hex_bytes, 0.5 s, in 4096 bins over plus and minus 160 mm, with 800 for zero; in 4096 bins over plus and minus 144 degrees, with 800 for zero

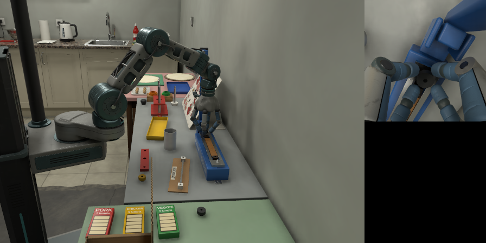R 123 521 1175, 0 100 0, 97 0 -24, 32, tips 0 -26 158, 26 0 158, 0 26 157, -26 0 158. Base. Camera 608, 1 39 92, 100 -3 0

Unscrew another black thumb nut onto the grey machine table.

7FF7FF8038008007C2DBD8008418007C78008018007C780184E800801800800800
